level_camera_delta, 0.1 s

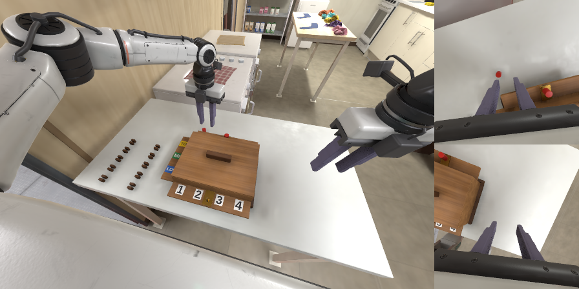R 271 312 187, 0 100 10, 100 0 -5, 51. L -41 421 461, 0 100 0, 93 0 -38, 36. Base. Head 15 51. Camera 501, 0 78 63, 100 0 0

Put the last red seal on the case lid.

R500500500500500500501 L483527516501505500500 B500500500 E500500
